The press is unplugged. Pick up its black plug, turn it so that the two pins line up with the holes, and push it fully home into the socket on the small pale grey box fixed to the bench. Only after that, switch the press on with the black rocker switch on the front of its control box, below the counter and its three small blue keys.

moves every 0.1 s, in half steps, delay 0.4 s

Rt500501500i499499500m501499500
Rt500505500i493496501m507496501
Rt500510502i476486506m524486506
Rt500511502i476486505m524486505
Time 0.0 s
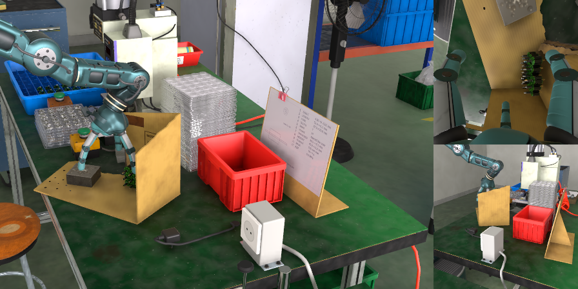C526 R434690610500600500590500545148t500416653i573542653m427542653e399607583

Rt500512502i476486503m524486503
Rt500510501i476486500m524486500
Rt500509500i477487498m523487498
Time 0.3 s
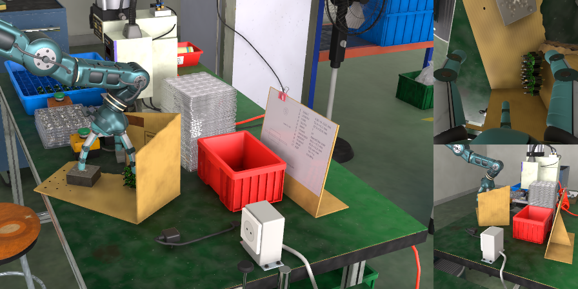C526 R434690610500600500590500545147t500418653i571541653m429541653e399607583

Rt500509499i478487496m522487496
Rt500510498i484491495m516491495
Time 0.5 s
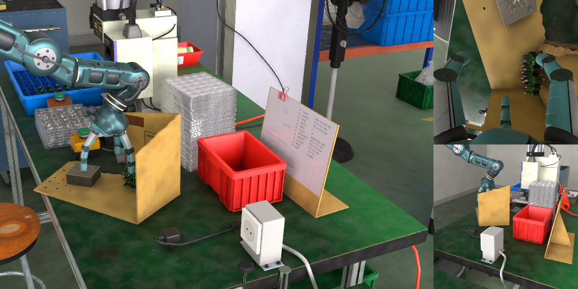C526 R434690610500600500590500544118t500425654i555532657m445532657e399607583

Rt500511497
Rt500507498
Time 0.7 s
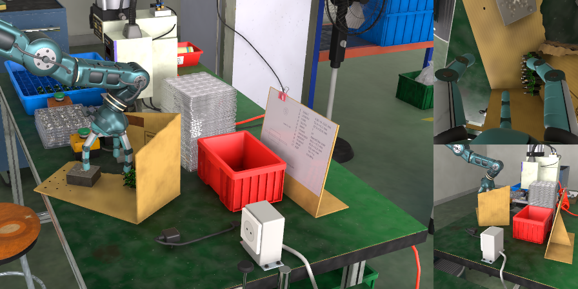C526 R434690610500600500590500544094t500432655i542524658m458524658e399607583

hold
Rt500501500
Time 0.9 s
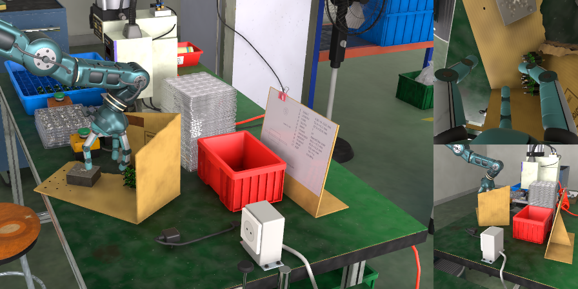C526 R434690610500600500590500544068t500437655i528516656m472516656e399607583

hold
R504494500500510500500
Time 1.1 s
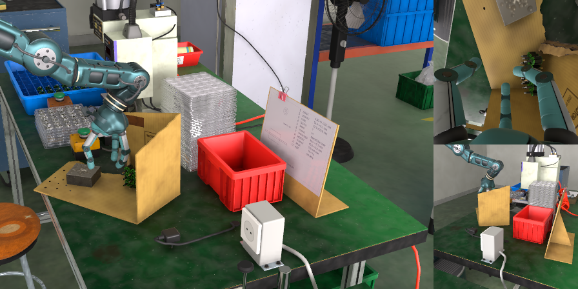C526 R434690610500600500590500544052t500444653i520512653m480512653e399607583

R510486502501528502500
R517472503501550506500
R521460504500568511500
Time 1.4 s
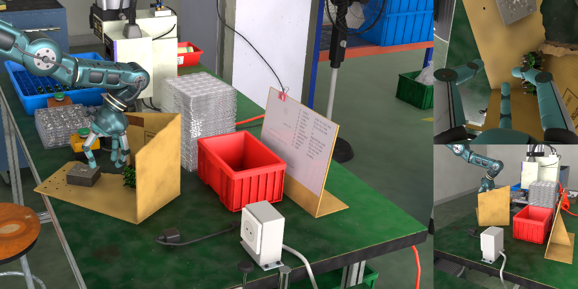C526 R434690610500600500590500544048t500448652i519511652m481511652e399607583

R526446504498578516500
R524438505498582521500e542454477
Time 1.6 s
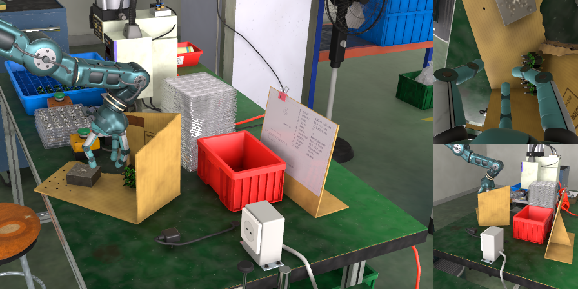C526 R434689610500600500591500542047t500448652i519511652m481511652e399607583

R525426507498582525500
R527418506500582530500e532472464
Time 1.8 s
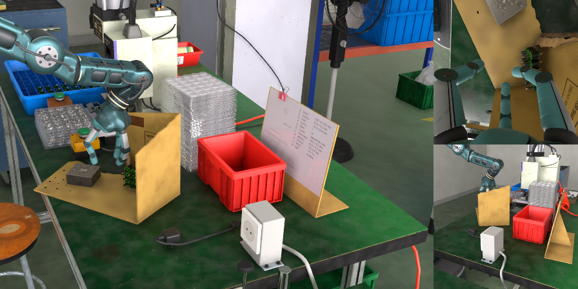C526 R435687611498600500596501527047t500448652i519511652m481511652e402604582

R535404504504578533500e533470457
R540394502509574535500e531480451
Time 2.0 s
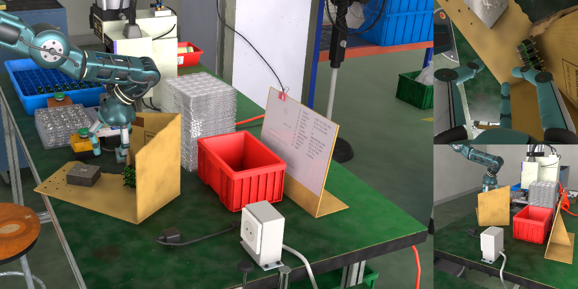C526 R438682611494600501600506500047t500448652i519511652m481511652e406599581

R553392492515564528500e521500445
R564400476519554518500
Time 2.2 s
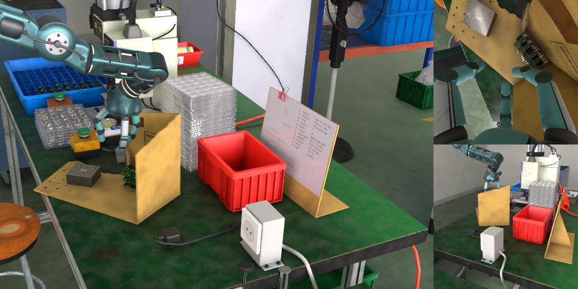C526 R440674612486599503594515471047t500448652i519511652m481511652e410595578

R572426451522540499500
R577458427519528478500
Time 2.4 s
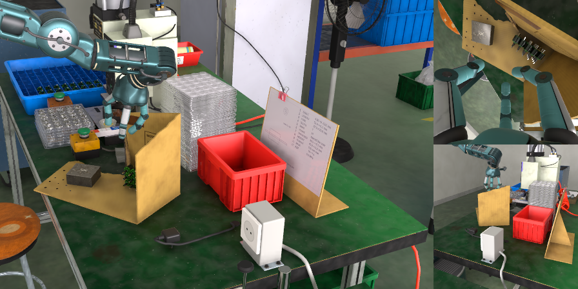C526 R443665613476597510580525446047t500448652i519511652m481511652e414592574

R572494407511520465500
R564518397504514459500
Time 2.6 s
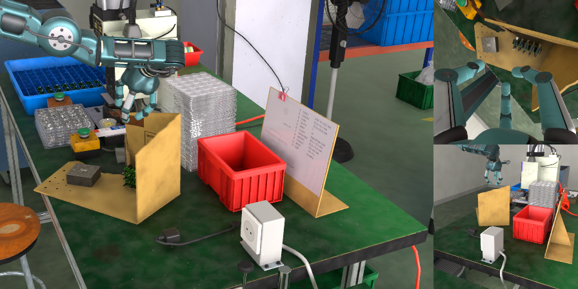C526 R449653613469593521562536430047t500448652i519511652m481511652e416591568

R553534393497512460500
R545542390493510464500
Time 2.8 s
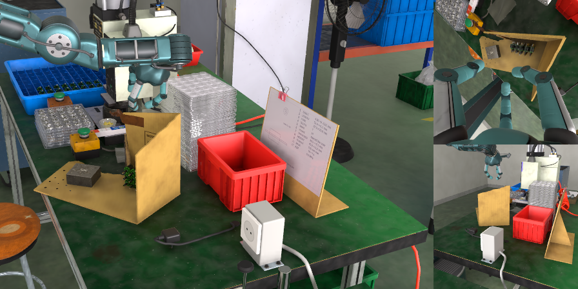C526 R456644609472590532550542424047t500448652i519511652m481511652e417593562

R536544390491510469500
R527544392490510472500
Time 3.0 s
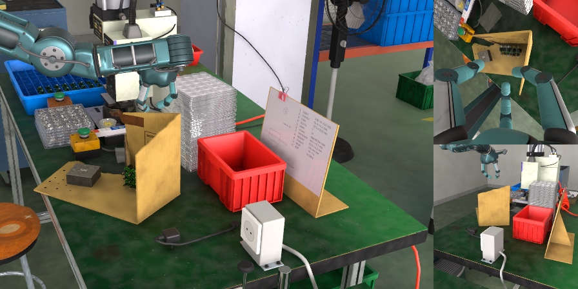C526 R464643599486591538549540422047t500448652i519511652m481511652e416598554

R517544396488510479500
R509540406488508483500
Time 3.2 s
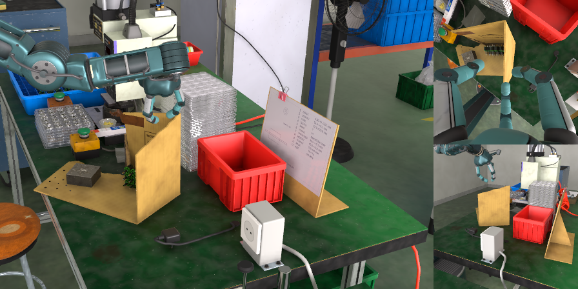C526 R471646588501592538551532420047t500448652i519511652m481511652e413604548

R505534421490508487500
R501528434491506491500
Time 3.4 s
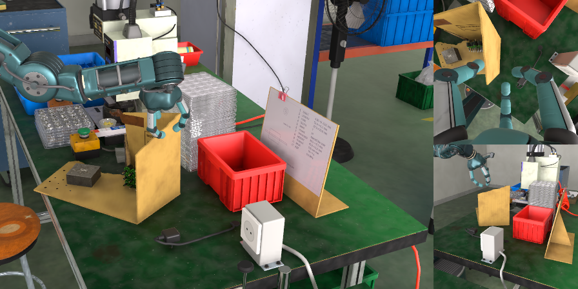C526 R475650577513593535551524418047t500448652i519511652m481511652e411608543

R500518456493504494500
R500508480
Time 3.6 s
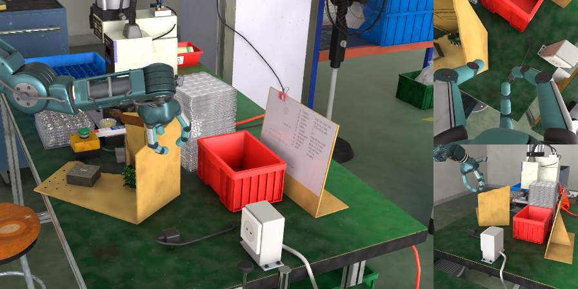C526 R477655566522593531550517415047t500448652i519511652m481511652e408611538

hold
hold
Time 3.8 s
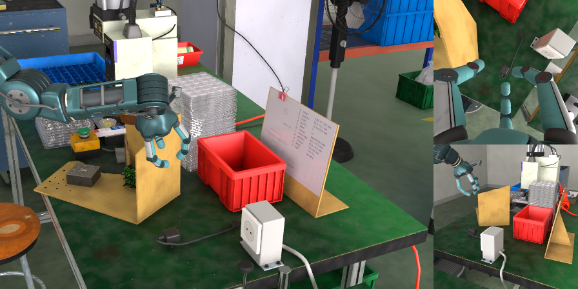C526 R478659557527592527548512413047t500448652i519511652m481511652e406614535

hold
hold
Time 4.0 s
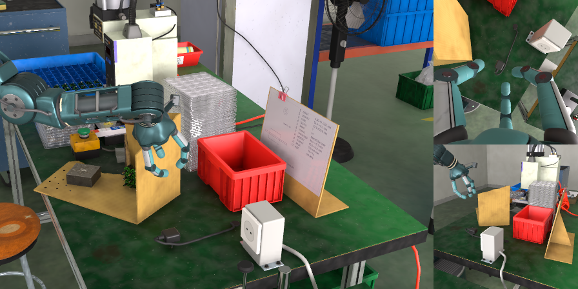C526 R478661552530592525547508412047t500448652i519511652m481511652e404615533

R500500500
R500508500e500506500
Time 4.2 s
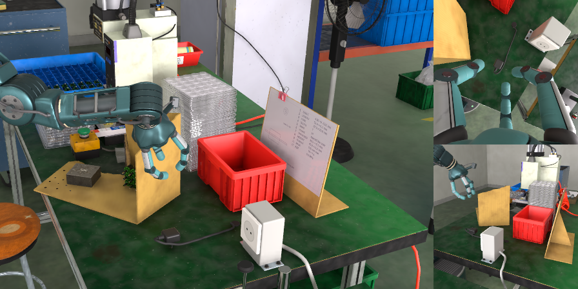C526 R478661551530592524547508412047t500448652i519511652m481511652e404615533

R500520500e500520500
R500534500e500534500
R500544500e500542500
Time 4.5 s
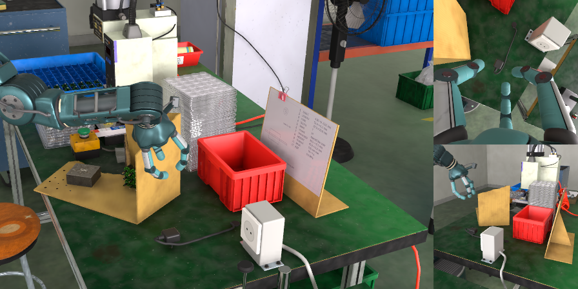C526 R478661551530592524547508412047t500448652i519511652m481511652e404615533

R500554500e500544500
R500554500e498544501
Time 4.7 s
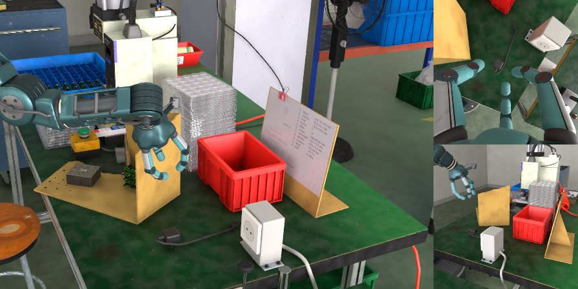C526 R478662551530592524547508412047t500448652i519511652m481511652e404615533

R498548501e500544500
R500540500e500544500
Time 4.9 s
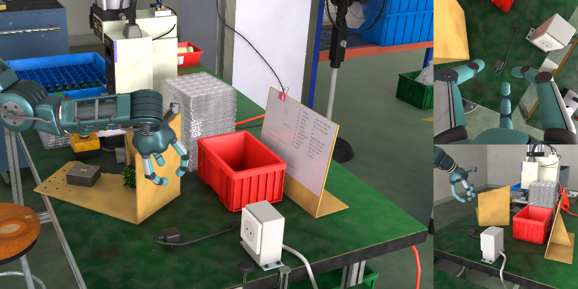C526 R478666551530592524547508412047t500448652i519511652m481511652e404619533

R500542500e500544500
R500544500e500544500
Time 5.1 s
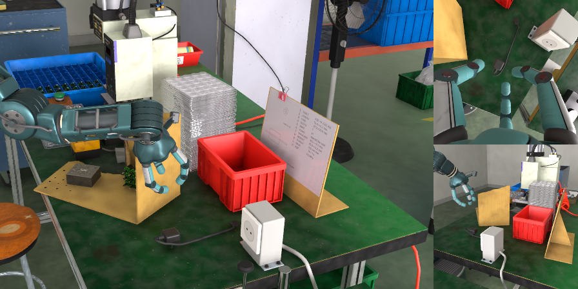C526 R478672551530592524547508412047t500448652i519511652m481511652e404623533

R500544500e500544500
R500542500e500544500
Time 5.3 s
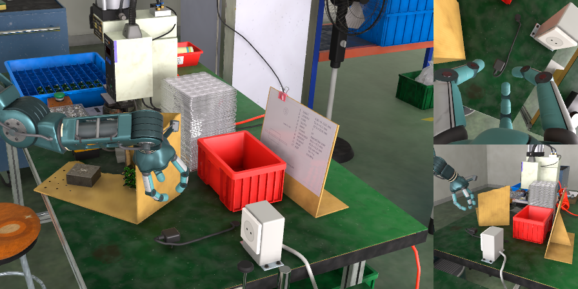C526 R478677551530592524547508412047t500448652i519511652m481511652e404628533

R500542500e500544500
R500542500e500544500
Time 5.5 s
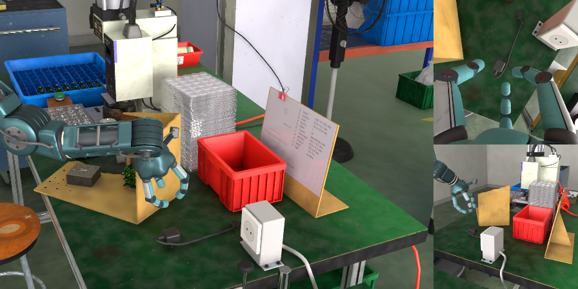C526 R478681551530592524547508412047t500448652i519511652m481511652e404632533

R500544500e500544500
R500542500e500544500
